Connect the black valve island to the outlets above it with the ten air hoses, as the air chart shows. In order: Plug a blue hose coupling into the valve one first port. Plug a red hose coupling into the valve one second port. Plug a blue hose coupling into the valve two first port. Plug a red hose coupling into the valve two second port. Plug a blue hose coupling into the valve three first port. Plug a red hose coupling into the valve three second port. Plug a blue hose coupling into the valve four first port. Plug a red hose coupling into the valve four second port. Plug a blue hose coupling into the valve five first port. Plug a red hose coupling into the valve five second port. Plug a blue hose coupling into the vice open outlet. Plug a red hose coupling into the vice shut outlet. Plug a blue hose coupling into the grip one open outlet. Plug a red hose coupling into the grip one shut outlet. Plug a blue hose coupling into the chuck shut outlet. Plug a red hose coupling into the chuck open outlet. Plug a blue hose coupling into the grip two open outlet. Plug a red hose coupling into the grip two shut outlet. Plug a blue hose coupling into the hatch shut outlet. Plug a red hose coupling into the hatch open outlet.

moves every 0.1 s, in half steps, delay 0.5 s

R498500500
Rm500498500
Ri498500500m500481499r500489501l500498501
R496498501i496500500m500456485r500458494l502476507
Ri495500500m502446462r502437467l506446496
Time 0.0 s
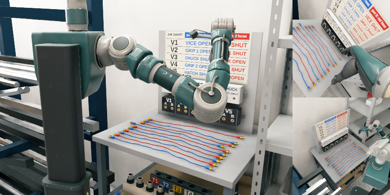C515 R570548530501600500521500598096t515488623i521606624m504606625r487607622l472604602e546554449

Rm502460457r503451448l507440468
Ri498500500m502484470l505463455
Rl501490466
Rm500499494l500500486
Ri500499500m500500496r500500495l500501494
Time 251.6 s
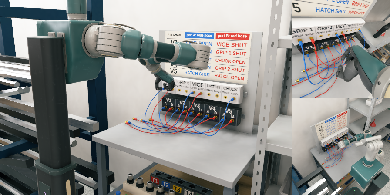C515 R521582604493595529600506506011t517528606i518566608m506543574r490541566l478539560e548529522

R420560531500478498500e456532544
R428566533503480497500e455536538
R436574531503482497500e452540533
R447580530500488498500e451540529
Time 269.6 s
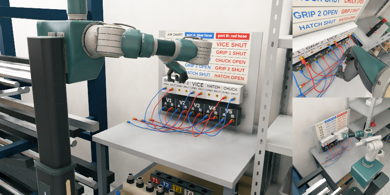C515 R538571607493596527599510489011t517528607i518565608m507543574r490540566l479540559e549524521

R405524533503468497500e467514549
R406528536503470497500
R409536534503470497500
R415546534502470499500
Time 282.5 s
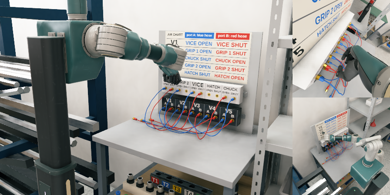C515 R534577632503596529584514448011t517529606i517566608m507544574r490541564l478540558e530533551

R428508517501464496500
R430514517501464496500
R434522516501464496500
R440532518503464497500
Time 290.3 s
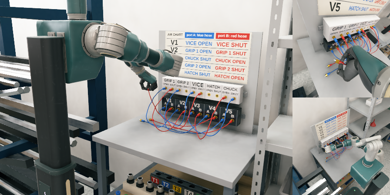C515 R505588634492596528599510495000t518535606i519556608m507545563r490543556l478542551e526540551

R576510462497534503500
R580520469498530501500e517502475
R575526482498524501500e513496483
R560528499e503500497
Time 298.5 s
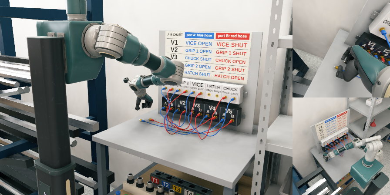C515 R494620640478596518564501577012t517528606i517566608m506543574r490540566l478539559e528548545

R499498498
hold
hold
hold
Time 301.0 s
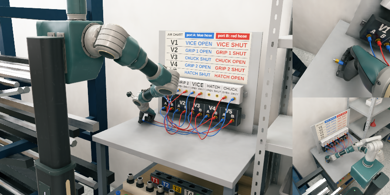C515 R496638639478596519565500576007t517531606i518562608m506543574r490540566l478539559e522558542

Rt501508496i501493496m500500497r500500497l501500497
Rt501510496i501492496m500500497
Rt501510496i502491496m500500497r500500497l501500497
R497504497m500500497r500500497
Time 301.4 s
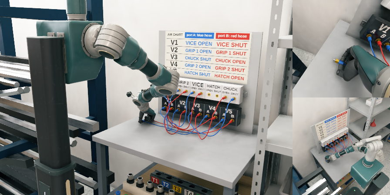C515 R496638640478596519565500576002t518533606i519557608m506544574r490540566l478539559e522558542

Ri502491496m500500497l500500498
Rm500500497r500500497l500500498
R496502499t501511495i501489495m500500497l500501498
R496488499t501512495i500488494m500500497r500501497l500501498
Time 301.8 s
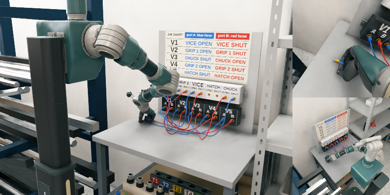C515 R496639640478596519565500576000t518535605i519557606m506544571r490540563l479539557e522558542

R498470500t502513494i500487493m500500497
R500448498500506500500t503512494i497490494m500501498l500501499e520474501
R503430497500512502500t504508496i497493497m500501498r500501499l500501499e525468500
R510412494498522501500t502507497i501494497e527462499
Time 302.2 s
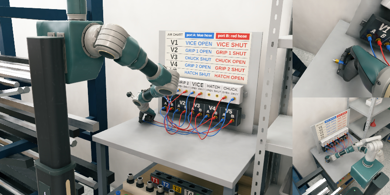C515 R496639639478596519565500576000t518535605i520556607m506544567r490540560l479539554e522558542

R517402490498530501500t502509496i502493496r499501499l500501499e527460499
R525402482497534503500t502511495i502491495r499501499e529462493
R536408474497536503500t502512494i502490494e528466489
R545418468497538503500t502513493i502488493r500501499e529468485
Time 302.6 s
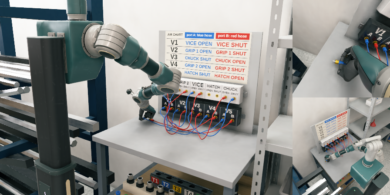C515 R496633639478596519567501574000t517535606i518555608m506544564r490541557l479541552e525555542

R551428463495538503500t502514492i502487492
R556438459495538503500r500501500
R558446457497536503500
R561456454497536503500t501515492i503486492e524480471
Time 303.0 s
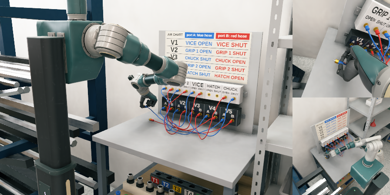C515 R501613637480595523580503560001t518535606i520556608m506545563r490542556l478542551e531547541

R564460452495538503500e524478471
R564466452495538503500e522482469
R566472451497536503500e521486466
R569478449498536501500e520488464
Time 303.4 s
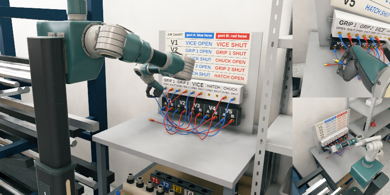C515 R512597629484595526594506535000t518535606i519555608m506545563r490543556l478542551e538541536

R571480450498536501500t501511495i502490494e517490465
R571484448495536503500t501509496i502491495e515492467
R575488449495538503500t501507497i502493496e516490463
R577496448497538503500i501493496
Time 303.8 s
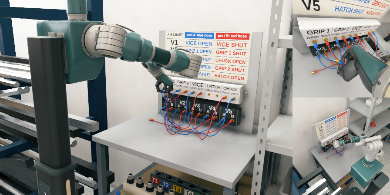C515 R526588619489596527599509507000t518535606i519555608m506545563r490543556l478542551e543537529

R582500447497536503500
R586506448498536501500
R589510450498534501500e508496469
R587516458498526501500e506496477
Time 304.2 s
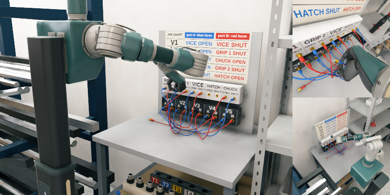C515 R543584608494596528597512480000t517535607i519555608m506545563r490543556l478542551e547535521

R585520468498520500500e503498486
R570524485t501508496e500502500
R551520501t501510495i502491495
R525512506t501511494i502490494
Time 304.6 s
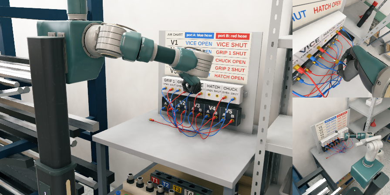C515 R561584596499596527588514454001t518534607i519556608m506545563r490543556l478542551e550534513

Rt501513493i502489493
Rt501511494i502490494
Rt501507496i500493496
Ri498494497
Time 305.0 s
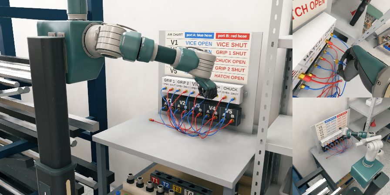C515 R580589589502597526580514441001t518534607i519556608m506545563r490543556l478542551e550534509

hold
hold
hold
R496498499
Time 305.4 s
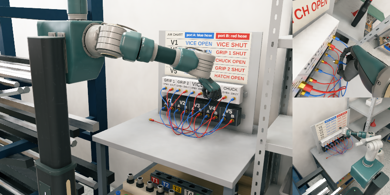C515 R583591590502597526580514441000t517535606i522555608m506545563r490543556l478542551e550534510

hold
hold
hold
R507498514502504499500
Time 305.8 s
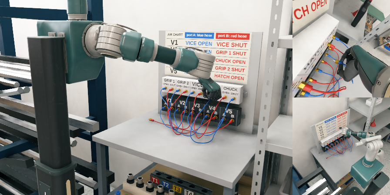C515 R583591590502597526580514441001t517534606i519556608m506545563r490543556l478542551e550534510

R517496529505510497500
R522496536505510495500
R521496532505510495500
R513496522
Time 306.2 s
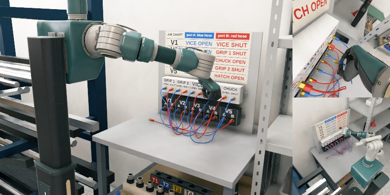C515 R583591590502597526580514441001t517534606i519556608m506545563r490543556l478542551e550534510

R506496510
R503496505
R503498505
R502498509
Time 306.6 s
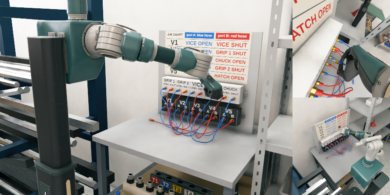C515 R588591596506596528576514437001t517534606i519556608m506545563r490543556l478542551e549535516

R500498508
R500498508
R500498508t502509496i501492496
R500498506t503510495i502491495
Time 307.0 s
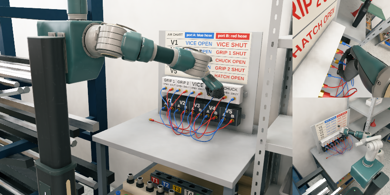C515 R590590599507595529575514436001t517534606i519556608m506545563r490543556l478542551e547535520

Rt503512495i502489494
Rt503513494i502488493
Rt504514493i503487492
Rt504515492i503486491
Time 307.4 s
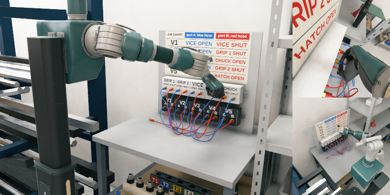C515 R590590600507595529575514436001t517535606i519556608m506545563r490543556l478542551e547535522

hold
Ri503486491
hold
Rt504517490i504484489
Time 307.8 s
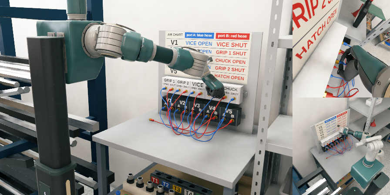C515 R591590600507595529575514435000t517535606i520556609m506545563r490543556l478542551e546535523

R501498504t505522485i505479484
R502498507t505523485
R504496509i505478483
R506496510
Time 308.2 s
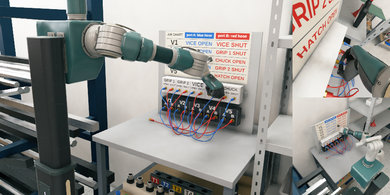C515 R590590601507595529575514436000t517535606i518556609m506545563r490543556l478542551e546535523

R505496512
R504496516
R506496516
R506496516
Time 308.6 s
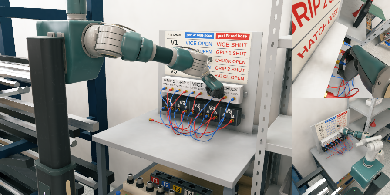C515 R591591601507595529575514436000t517535606i518556609m506545563r490543556l478542551e546535523

hold
hold
hold
hold
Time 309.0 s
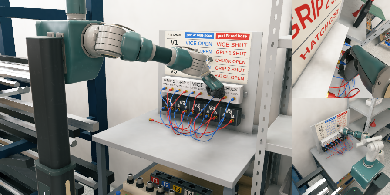C515 R591591602507596529575514435000t515536606i519556609m506545563r490543556l478542551e545535525

R499494506t503512494i502487493
R495494503t500499500i500499500
R493494502i500501500
R490496499t500498500i499501500
R489496495t500498500i499501499
